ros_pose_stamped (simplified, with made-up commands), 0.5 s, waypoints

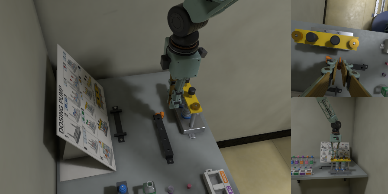R 387 -669 155, 1 0 -100, 1 100 0, 13. Base. Camera 658 -42 885, -18 -66 -73, -98 22 4
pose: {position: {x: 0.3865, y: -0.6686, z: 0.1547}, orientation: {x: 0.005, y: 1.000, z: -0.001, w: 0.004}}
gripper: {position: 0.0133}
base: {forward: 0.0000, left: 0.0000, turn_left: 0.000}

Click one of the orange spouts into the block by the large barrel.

pose: {position: {x: 0.3251, y: -0.7103, z: 0.2358}, orientation: {x: 0.005, y: 1.000, z: 0.001, w: -0.001}}
gripper: {position: 0.0073}
base: {forward: -0.0001, left: 0.0000, turn_left: 0.000}
